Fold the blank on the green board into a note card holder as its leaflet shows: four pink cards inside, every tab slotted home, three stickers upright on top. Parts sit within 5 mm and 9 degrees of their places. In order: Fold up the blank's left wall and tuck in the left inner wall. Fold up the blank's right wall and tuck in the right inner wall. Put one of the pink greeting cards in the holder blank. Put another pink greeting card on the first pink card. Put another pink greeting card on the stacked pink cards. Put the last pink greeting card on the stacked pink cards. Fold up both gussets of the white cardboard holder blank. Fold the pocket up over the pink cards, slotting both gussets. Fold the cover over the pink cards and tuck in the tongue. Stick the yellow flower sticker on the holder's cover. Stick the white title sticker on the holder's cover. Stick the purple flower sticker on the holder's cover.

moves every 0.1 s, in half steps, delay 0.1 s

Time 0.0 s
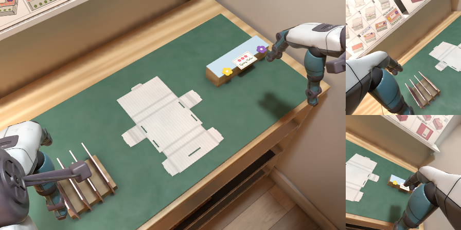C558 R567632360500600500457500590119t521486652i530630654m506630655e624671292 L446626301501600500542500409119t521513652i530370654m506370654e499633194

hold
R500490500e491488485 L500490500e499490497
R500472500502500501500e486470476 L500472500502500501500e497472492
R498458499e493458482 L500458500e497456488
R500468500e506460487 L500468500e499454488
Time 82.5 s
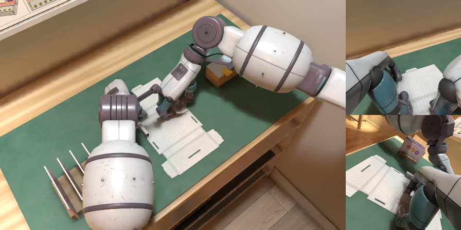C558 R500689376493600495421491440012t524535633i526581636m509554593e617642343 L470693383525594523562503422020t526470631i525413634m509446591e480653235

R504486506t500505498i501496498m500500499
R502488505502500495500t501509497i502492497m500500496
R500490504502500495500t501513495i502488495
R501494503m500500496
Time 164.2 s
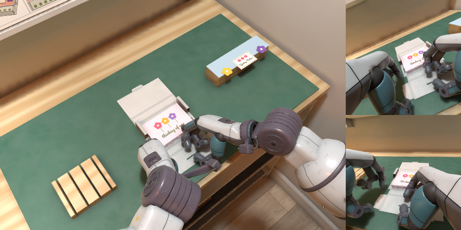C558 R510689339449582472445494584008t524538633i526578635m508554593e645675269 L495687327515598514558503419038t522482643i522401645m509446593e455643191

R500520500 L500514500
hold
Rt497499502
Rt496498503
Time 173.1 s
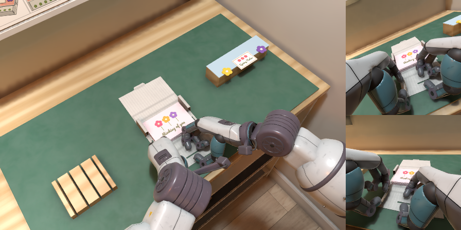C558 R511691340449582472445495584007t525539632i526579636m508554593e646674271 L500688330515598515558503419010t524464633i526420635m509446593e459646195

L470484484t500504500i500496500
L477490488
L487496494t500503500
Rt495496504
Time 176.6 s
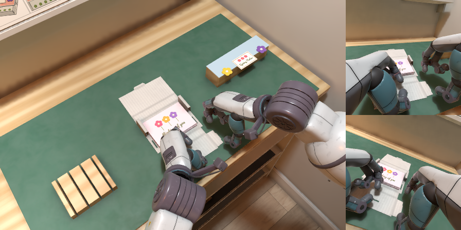C558 R529681354480598491445497583036t521519641i523597643m508554593e650671286 L514686341544582537558506419008t524462633i526422635m509446593e466652190

hold
Rt502499501
L503500499
R502502501
hold
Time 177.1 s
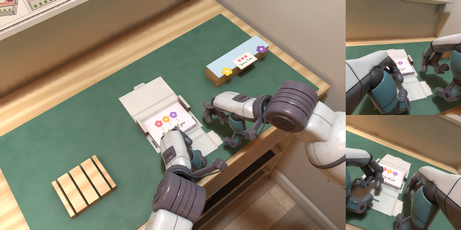C558 R529681353480598491445497584038t521518643i522598644m508554593e650671286 L514686341544582537558506419008t524462633i526422635m508446593e466652190

R500502500
hold
hold
R499520497 L500520500
R499538497 L500538500
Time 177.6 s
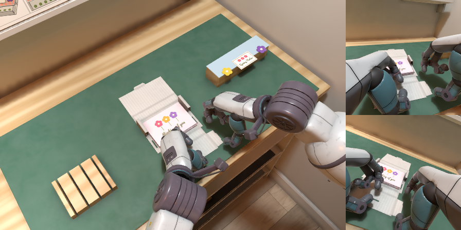C558 R529682354481598491445497584038t522518643i522598644m508554593e650671286 L514685341544582537558506419008t524462633i526422635m508446593e466652190

R499540497 L501542498
R500526500 L498530499
R500516500 L498518499
L500514500t499500501
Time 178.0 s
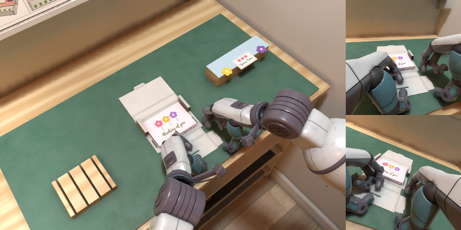C558 R529688353480598491445497584038t523518643i522598644m508554593e651671283 L514692341544582537558506419008t525462632i526422635m508446593e468654189

R500510500 Lt497501502
Rt499498501
Rt500500497i501499497 L499512502t496502503
R499510502499500497500t500501500i501498500m500500499 L499516502
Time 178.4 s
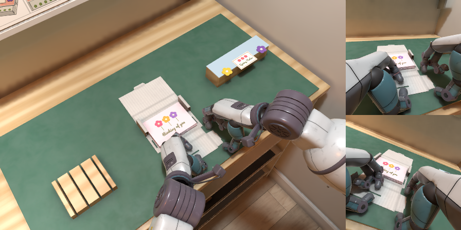C558 R529689353481598491445497584036t523519642i522598644m508554593e651671283 L514692341544582537558505419007t527461632i526422635m508446593e469654189

R498510504497500497500t500505499i501494499m500500497 L498520504t495502503
R498510504t500509498i501491498m500499496 Lt494503504
R497514503t500509498i501492497m500500496
R496516505t501511498i501492498m500500496 Lt493504504
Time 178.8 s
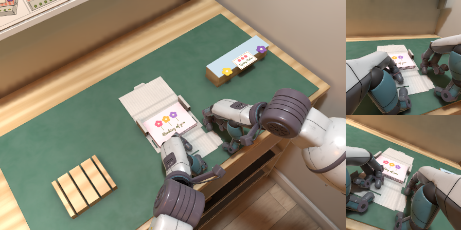C558 R529689353483598489445500584031t523521640i524592643m508554590e650671284 L514692341544582537558505419006t527460632i527422635m508446593e468654189

R498514505m500500496 Lt492504504
R498514504t500505499i501495498m500500496 Lt492504504
Rm500500496 Lt492504504
R499514502t499504498i500496497m500500496 Lt491505504
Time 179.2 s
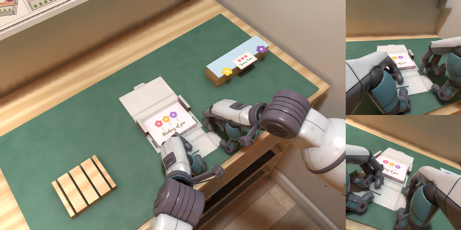C558 R529690353482598490445499584022t525529638i524588641m508554585e650671284 L514692341544582537558505419007t526461632i527422635m508446593e468654189

R499514502i501495497m500500496
Rt499504497m500500497
Rt499506495i502492493m500501497 Lt491505505
Rt500507494 Lt490506505
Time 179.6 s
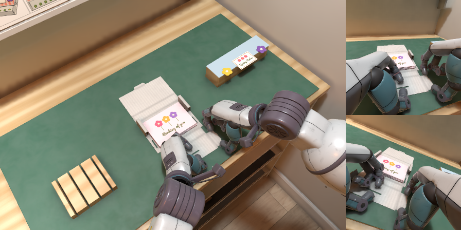C558 R529691353482598490445499584023t525529637i524589639m509554581e650671284 L514692341544582537558505419007t526461632i527422635m508446593e468654189

L499524502
Lt490506504
Lt490506504
hold
R499498502 Lt490506504
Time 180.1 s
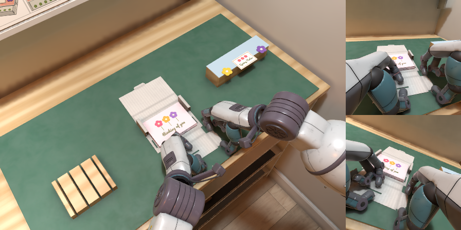C558 R529692353482598490445499584025t526528633i525590635m509555579e650671283 L514692341545582537558505419007t525461633i527422635m508446593e468654189

R498490499503500503500
R498486499 Lt490507504
R496488498
R496490500 Lt490507503
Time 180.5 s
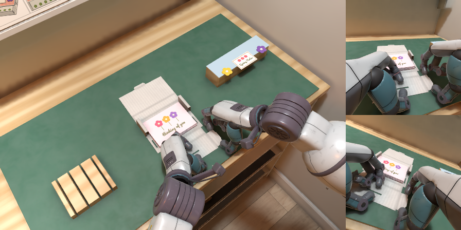C558 R529690353481598491445497584024t525528633i525590635m509555579e651671283 L514692341545582537558505419007t525461633i527422635m508446593e468654189

R496490500
R494490499t499510498i501490498m500501500
R492490499 Lt490507504
R493490497
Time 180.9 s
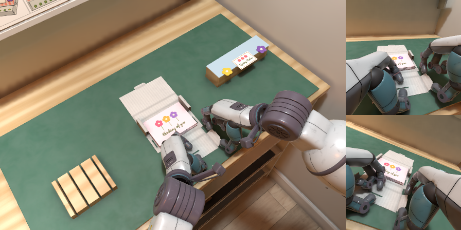C558 R528688352481598491445497584024t525528633i525590635m509555579e650671283 L514692341544582537558505419008t524462633i527422635m508446593e468654189

R491492496i502489497
R488494497 Lt490506504
R488496497
R490498498t501505498i501495498
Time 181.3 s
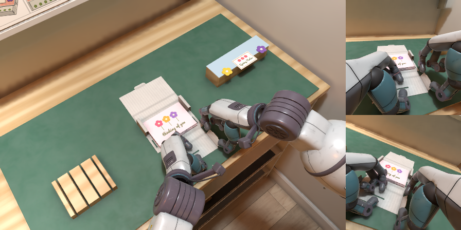C558 R527686351481598491445497584024t524528634i525589636m508556579e648672283 L514692341544582537558505419008t524462633i527422635m508446593e468654189

Rt500501500i499500500 Lt490506503
R497500501t500499500i499501500
Ri499502500
Rt501497500i500503500m500499503
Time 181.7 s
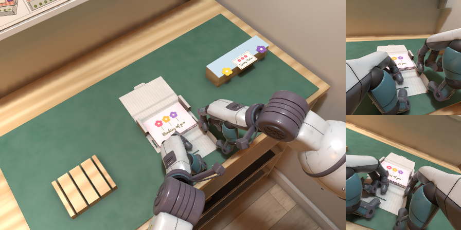C558 R525686351481598491445497584024t523528634i525589637m508556579e647672283 L514692341544582537558505419008t524462633i527422635m508446593e468654190

Rt501496500i500503500m500499507
R506500507t500499499i500499498m500499514 Lt491506503
R517494516t500502499i500499500m500499511
R527498523t500507499i500497500m500500504 Lt491506502
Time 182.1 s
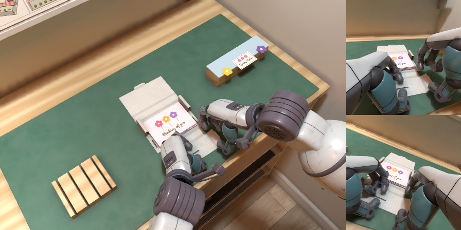C558 R526685351481598491445497584028t524525634i524592636m509554586e647672283 L514692341544582537558505419008t524462633i527422635m508446593e468654189

R533510525t500503500i500499500m500500502
R528524521t500504500i500498499 Lt491505502
R516534514i501496499 Lt491505502
R501534503i501495500
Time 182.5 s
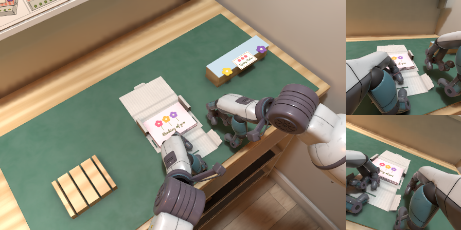C558 R532687355481598491445497584022t524530633i525590636m508554592e653670285 L514692341544582537558505419008t524462632i527422635m508446593e468654189

R487518494t500502500i501495500 Lt492505501
R481504489i500495500 Lt492504501
R479496488t500502500i500495500
R481492489t500502500
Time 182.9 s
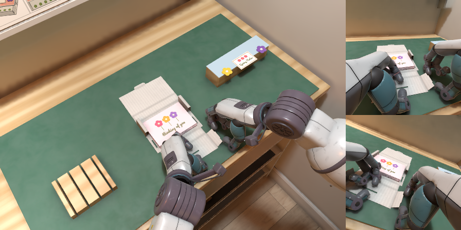C558 R531691354481598491445497584016t524533633i526584635m508554593e652671283 L514692341544582537558505419008t524463630i527422635m508446593e469654189

R482488492t500503500 Lt492503502
R480490491t500503500 Lt492503501
R479494488t500501499i500497499m500500499 Lt492502501
R478500486t501503498i501494498m500500496
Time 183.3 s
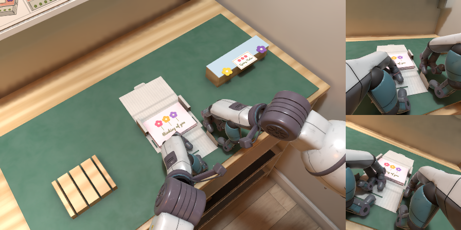C558 R527688352480598491445497584012t524535633i526581636m509554593e649672283 L514692341544582537558505419008t524463630i527422635m508446593e469654189

R477504488t501502499i501495499 Lt498504503i500503499
R479512488i500497499m500500496 Lt500500502i501506497m500500496
R484518493t499499501i499504501m500500503 L496520498t501496501i501509496
R489516495t500499501i499506502m500500503 Lt499495501m500500496
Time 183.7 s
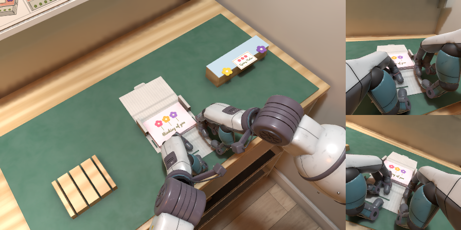C558 R523689349481598491445497584007t525538632i527575634m509554589e645673281 L514693341544582537558505419007t526463629i527424634m508446592e469654189

Ri499506502 Lt497503504i499494502m500501500
Ri500502501m500500502 Lt496502504i499492504m500500503
R499502502m500500501 L499502502500500500500t495503504
Ri500499500 Lt494503505i499497502m500500503
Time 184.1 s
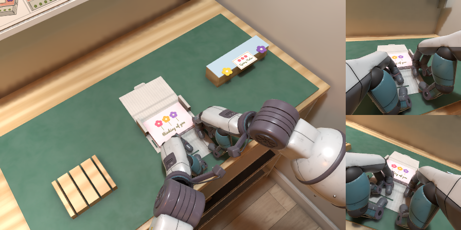C558 R522690348481598491445497584010t524537633i526581636m509554592e644673280 L514693341544582537558505419004t527460630i527424634m509446590e469654189

Lt494504505m500500502
hold
hold
R500504500 L501518498t496504503
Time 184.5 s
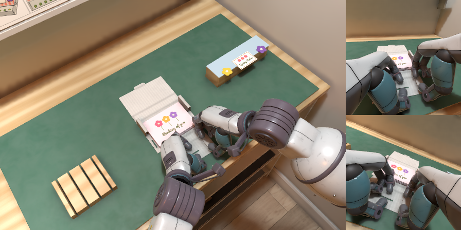C558 R521690349481598491445497584010t524537633i526580636m509554593e644673280 L514692341544582537558505419006t525461633i526421636m509446593e468654189

R501504498i500499499 L499524497
R505498502501500498500 L499526497t495505503
R512488508 L500524500499498502500
R514482513 Lt493506503
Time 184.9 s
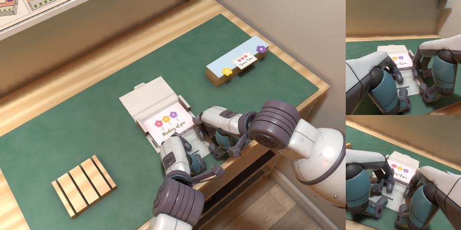C558 R522690348481598491445497584010t524537633i526579635m509554593e644673280 L514692341544582537558505419006t526460633i526421636m509446593e468654189

R515482515t500498500i500503500 Lt493506503
R522480519 Lt492507503
R529480524
R526486520t500496500i500503500 Lt491507503
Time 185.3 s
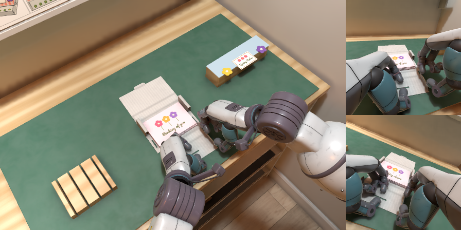C558 R526685351481598492445497584012t524536633i526581635m509554593e647672283 L514692341544582537559505419006t526461633i526421636m509446593e469654189

R520490515
Lt491507504
R500500504 Lt491507504
Ri499500500
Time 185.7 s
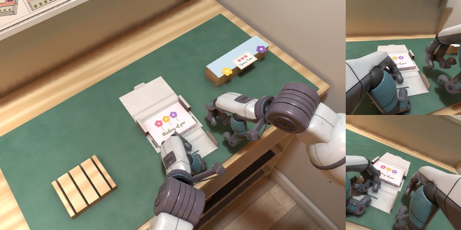C558 R531683354481598491445497584017t524532633i526584635m509554593e650671285 L514692341544582537559505419007t525461632i526421636m509446593e469654189

hold
Lt491507504
R499500502 Lt490507504
R498500504
hold
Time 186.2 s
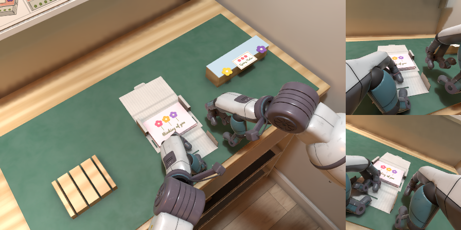C558 R531683354481598491445497584017t524532633i525584635m509554593e650671285 L514692341544582537559505419007t525461633i526421636m509446593e469654189

R497500503
Lt490508504
hold
hold
R499514502t500501500
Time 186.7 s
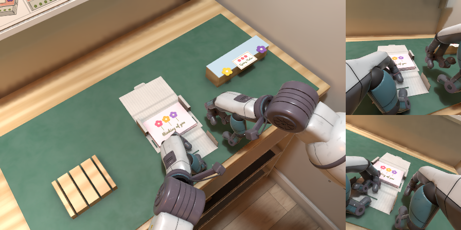C558 R530682354481598491445497584017t524532633i525584635m509554593e650671285 L514692341544582537559505419008t525462633i526421636m509446593e469654189

R498524499t500502500i500498500m500500499 L500522496t490507503
R493526497t500501500i500499500m500501500
R489522495t500504500i501496500 L499522497t490507502
R484516491t500501500i500499500
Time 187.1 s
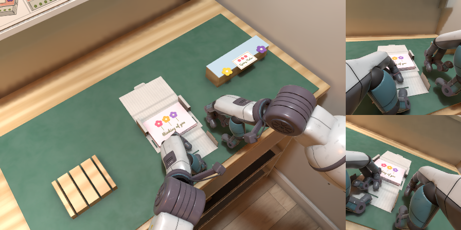C558 R530686354481598491445497584015t524533633i526583635m509554592e650671284 L514692341544582537559505419007t524461633i526421636m509446593e469654189

R481508489t500504499i501496499m500500497 Lt490507502
R479500488t500501500i500498500m500499500 Lt491507502
R477500488t500499500i500499500 Lt491507501
R477502488t500502500i500498500m500500499 Lt491506501
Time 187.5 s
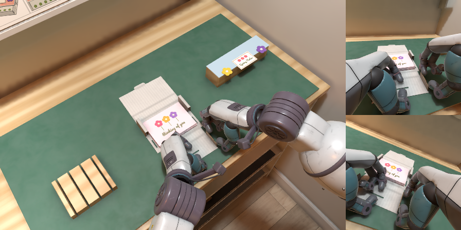C558 R527688352481598491445497584011t524536633i526580634m509555591e647672282 L514692341544582537559505419008t524462632i526421636m509446593e469655189

R479508488t501505498i501495498m500500496
R483514490t500504499i500496499 Lt491505501
R486518492t500504499i500496499m500500496 Lt492504501
R492516494t499497502i499504502m500500503 Lt492504500
